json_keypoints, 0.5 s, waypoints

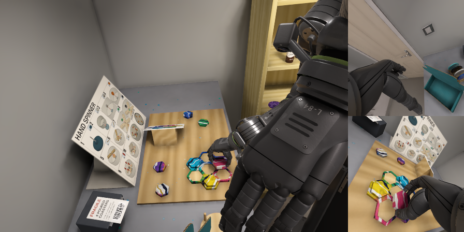R 294 -338 71, 0 -1 -100, 42 -91 1, 42, tips 13 11 104, 20 65 105, 5 65 105, -8 36 47, -18 35 43. L 567 6 519, 0 0 -100, -100 0 0, 81, tips 13 10 103, 18 -89 104, 3 -90 105, -11 -90 102, -24 -88 86. Base. Camera 708 84 749, -40 -68 -61, -82 57 -10
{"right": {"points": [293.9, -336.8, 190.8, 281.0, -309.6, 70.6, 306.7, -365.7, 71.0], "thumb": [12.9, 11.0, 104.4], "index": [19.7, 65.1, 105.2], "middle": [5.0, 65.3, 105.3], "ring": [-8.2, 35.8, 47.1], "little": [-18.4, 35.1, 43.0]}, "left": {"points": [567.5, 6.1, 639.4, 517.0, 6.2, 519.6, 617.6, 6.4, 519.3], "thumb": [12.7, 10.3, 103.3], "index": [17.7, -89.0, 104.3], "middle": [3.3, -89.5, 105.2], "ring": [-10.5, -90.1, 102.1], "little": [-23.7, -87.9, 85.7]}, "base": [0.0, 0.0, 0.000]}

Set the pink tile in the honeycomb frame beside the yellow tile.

{"right": {"points": [296.6, -317.9, 163.5, 286.8, -296.8, 43.5, 306.5, -339.5, 43.6], "thumb": [13.2, 23.6, 102.7], "index": [19.1, 59.1, 104.3], "middle": [4.8, 60.3, 104.4], "ring": [-8.3, 35.5, 47.1], "little": [-18.0, 34.5, 43.1]}, "left": {"points": [567.4, 5.8, 639.4, 516.8, 5.8, 519.6, 617.4, 5.9, 519.3]}, "base": [0.0, 0.1, 0.000]}
